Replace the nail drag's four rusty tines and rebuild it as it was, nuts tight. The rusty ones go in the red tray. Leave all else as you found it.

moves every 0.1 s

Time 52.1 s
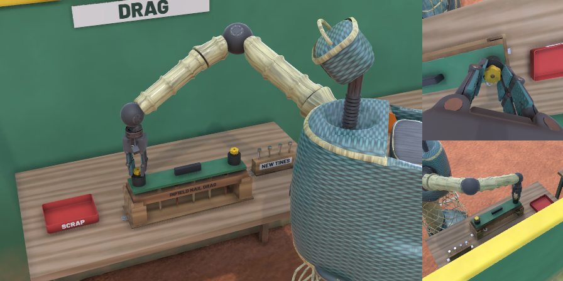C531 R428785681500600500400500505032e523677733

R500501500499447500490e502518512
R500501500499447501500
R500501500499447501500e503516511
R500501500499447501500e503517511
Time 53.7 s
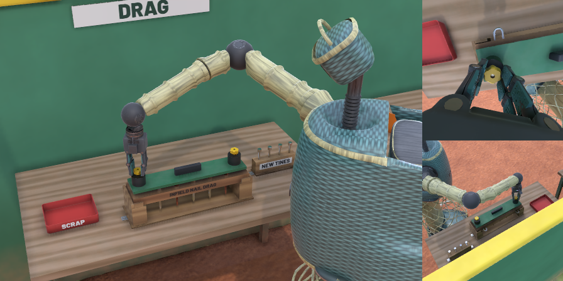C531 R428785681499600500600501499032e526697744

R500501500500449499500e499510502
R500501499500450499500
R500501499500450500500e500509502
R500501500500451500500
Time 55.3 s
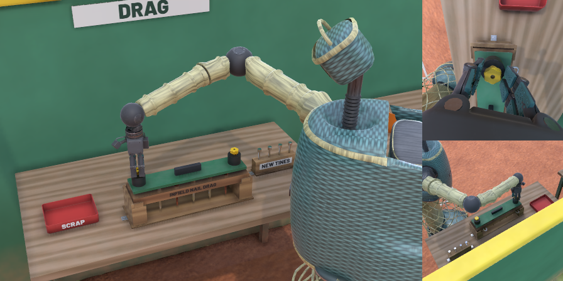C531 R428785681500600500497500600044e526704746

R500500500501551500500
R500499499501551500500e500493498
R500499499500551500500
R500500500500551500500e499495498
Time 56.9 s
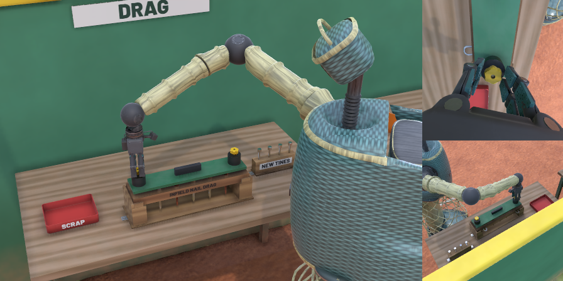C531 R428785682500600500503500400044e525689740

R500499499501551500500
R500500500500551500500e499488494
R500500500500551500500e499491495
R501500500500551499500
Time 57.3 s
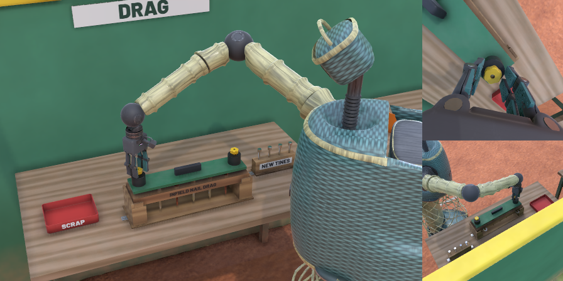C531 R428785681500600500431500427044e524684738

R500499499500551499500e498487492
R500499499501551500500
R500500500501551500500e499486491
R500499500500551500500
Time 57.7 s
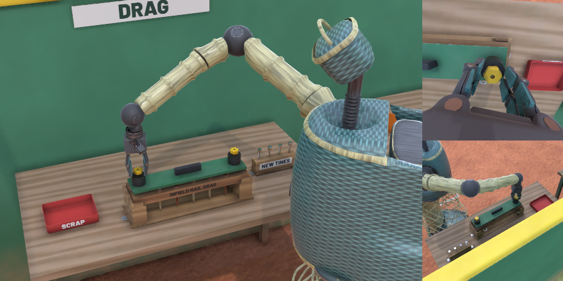C531 R428785681500600500400500497044e524678734

R500500500500550500460e498486490
R500499499500520500460
R501499499500478500460e501508506
R500500500500454500500
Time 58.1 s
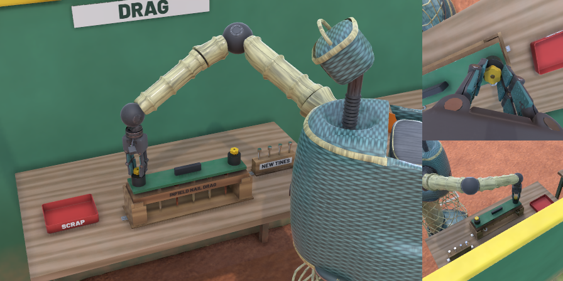C531 R428785681500600500403500523032e523676732

R500500500499447500500e502517511
R500500499499447500500e503517512
R500500499499447500500e502517511
R500500499499447500500
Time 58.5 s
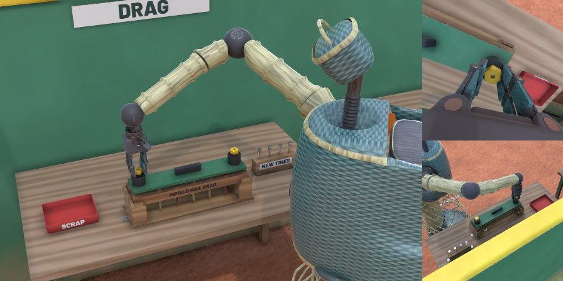C531 R428785681500600500416501446032e524682736

R500500499499448501500e502515509
R500500499499448500500
R500500500499448500500e503515509
R500500500499448500500
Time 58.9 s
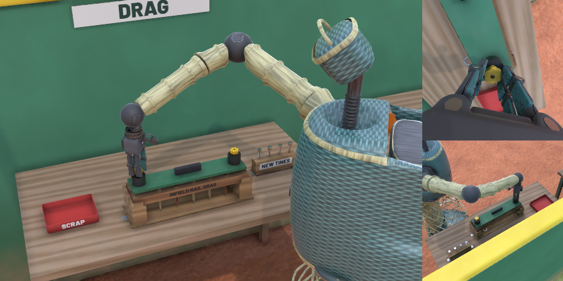C531 R428785681500600501480501402032e524688739

R500500500498449500500e503514508
R500500500498448500500
R500500500498448500500e502513507
R500500500498448500500
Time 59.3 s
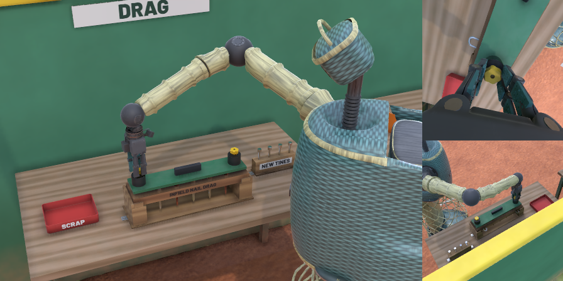C531 R428785681500600501556501417032e525693742

R500500500498448499500e502512506
R500500500499448499500e501513505
R500500500499450499500
R500500500499451499500e500510503
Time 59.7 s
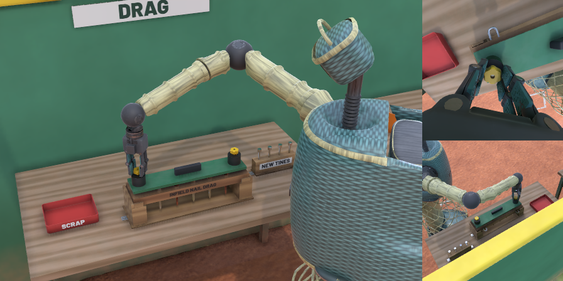C531 R428785681499600500598501481032e526697744

R500500500500451499500
R500500500500450499500e499510502
R500500500500450499500
R500500500500451500500e500507502
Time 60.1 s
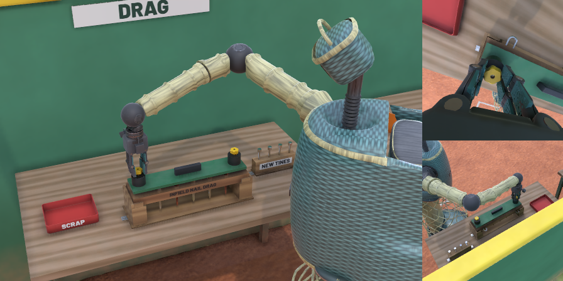C531 R428785681500600500584500554032e526700745

R500500500500451500500
R500500500500451500500e499507501
R500500500500450500500
R500500500499450500500e500508502
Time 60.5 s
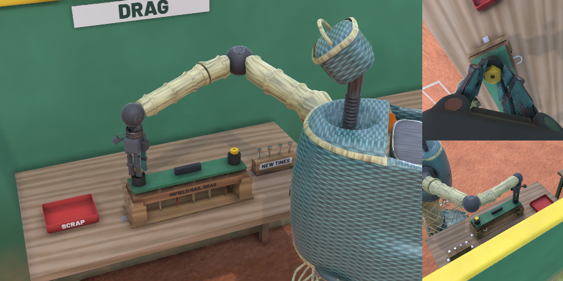C531 R428785681500600500524500597032e526703746

R500500499500455500512
R500500499500489500500e499504500
R500500499500527500500
R500500500500546499500e500496499
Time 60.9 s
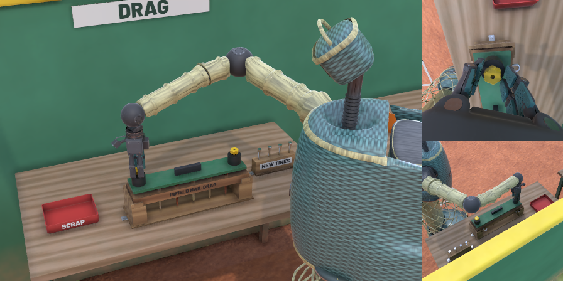C531 R428785681500600501508499600044e526704746

R500499499500549500500
R500500499500549500500e499495498
R500499500500549500500
R500500500500550500500e500493498
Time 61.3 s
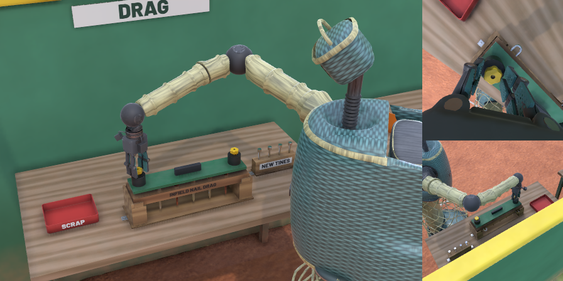C531 R428785681500600500574500567044e526701745

R500499500500550500500
R500500499500549499500e500493498
R500499499500549499500e500493498
R501501500501549499500e499494497
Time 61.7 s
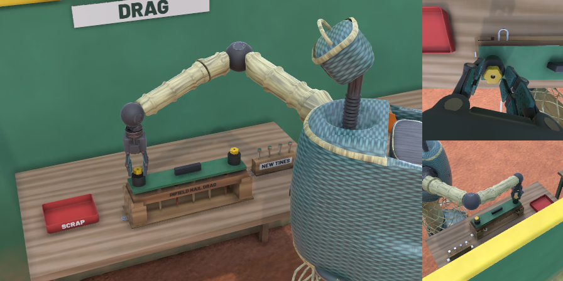C531 R428785681500600499600500498044e526698744

R500500500501550500500
R500499499501551500500e499492497
R500498499500552500500
R500500499500552500500e499491496
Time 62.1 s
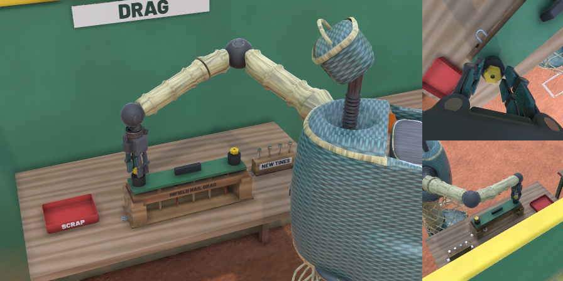C531 R428785681500600500569500428044e525694742

R500500500501551499500e499492496
R500499500500551499500
R500499500500552500500e499489495
R501500499501552500500e498483491
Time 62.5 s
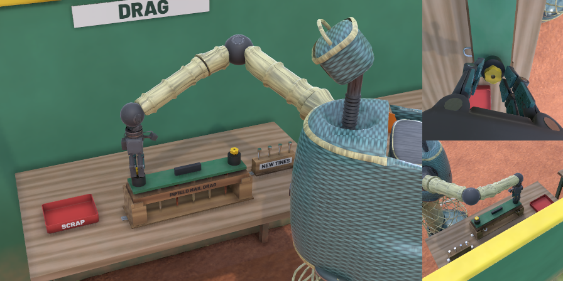C531 R428785682500600500497500400044e525690740

R500500499501551500500e495463478
R500499499500551500500e495458474
R500498499500552500500
R501499500501552499500e497482486
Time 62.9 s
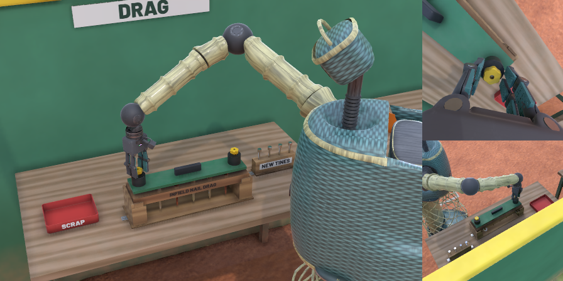C531 R428785681500600500427500432044e523675731

R500500501500552499500
R499501500500552500500e497483485
R500499499501554500500e497482483
R501499499501554500500
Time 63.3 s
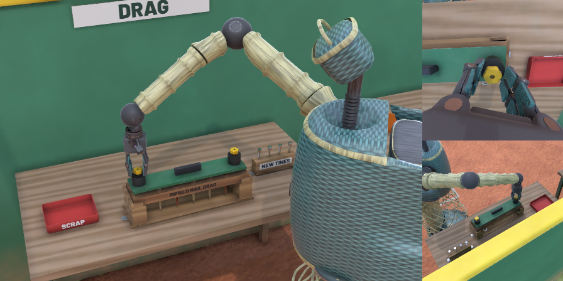C531 R428785681500600500400500507044e522667725

R500499500501545500500e497484483
R500500500500524500500
R500500500500507500500
hold
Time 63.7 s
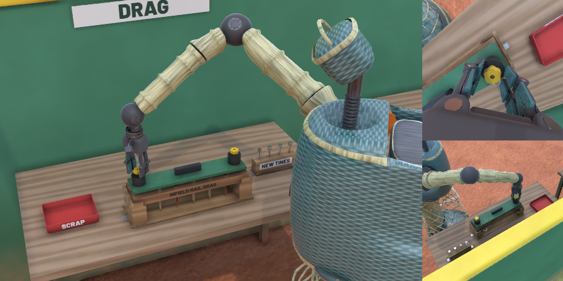C531 R428785682500600500412500547044e521663720

R500499499500499500460
R500500499500499500460
R500500500500500500460
R500500500500500500490
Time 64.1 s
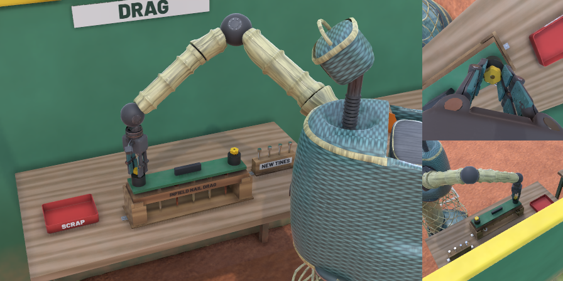C531 R428785681500600500412500547032e521663720

R500500500500500500490
R500500500500500500490
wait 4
R500500500500478500500
R500500500500455500500e503516517
R500500500499448500500
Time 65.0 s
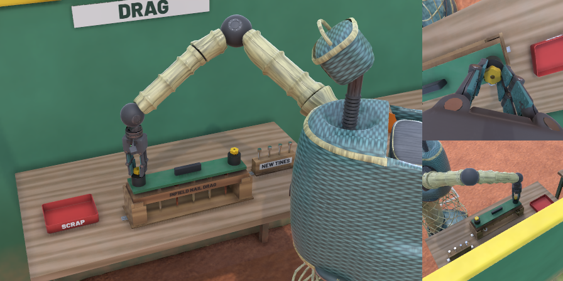C531 R428785681500600500401500515031e522666724

R500500500499448500500e503520519
R500500500499447500500
R500500500499447500500e504520517
R500500500499448500500
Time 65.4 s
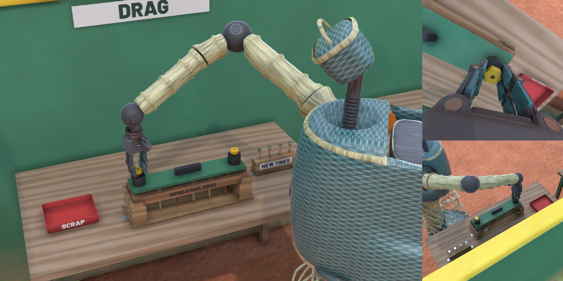C531 R428785681500600501421501439031e523674731

R500500500499448500500e503517513
R500500500499448500500
R500500500499447500500e503517512
R500500500498447500500
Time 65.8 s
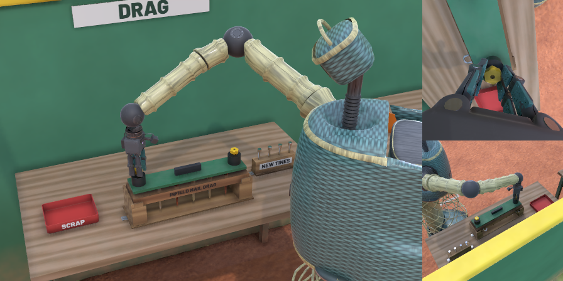C531 R428785681500600501489501401031e524681735

R500500500498448500500e503516511
R500500500498449500500
R500500500499449500500e502515509
R500500500499450500500
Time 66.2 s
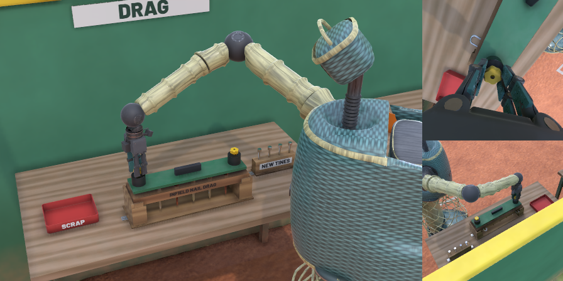C531 R428785681500600501563501422031e525687739

R500500500499450500500e502513507
R500500500499450499500
R500500499499450499500e500511504
R500500499499450499500e500513505
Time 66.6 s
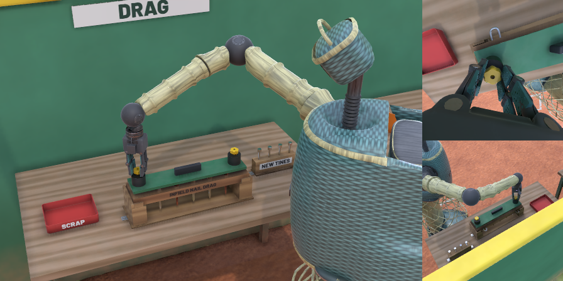C531 R428785681499600501599501488031e525692741

R500500499499450499500
R500500500499450500500e499511503
R500500499500450500500
R500500499500450500500e500510503
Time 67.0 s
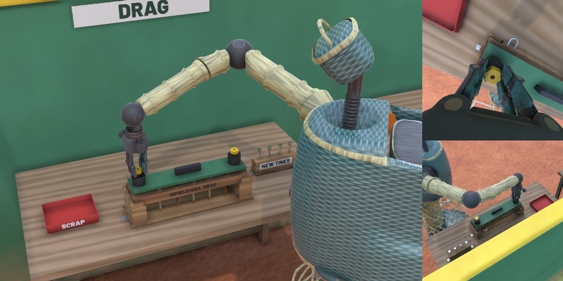C531 R428785681500600500580500560031e525696743

R500500499499450500500
R500500499499450500500e500510503
R500500499499450500500
R500500499499466500512
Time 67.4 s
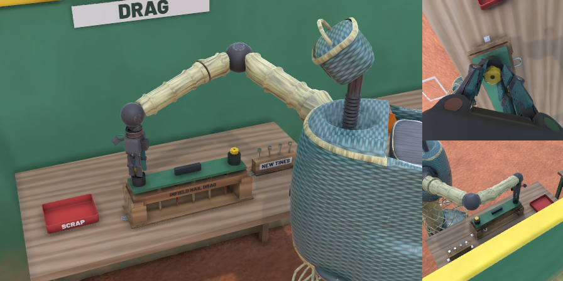C531 R428785681500600500516500599031e526699744

R500501499500505500500e501501501
R500501500500537500500e501497500
R500500500500548500500
R500499499500549500500e500493498
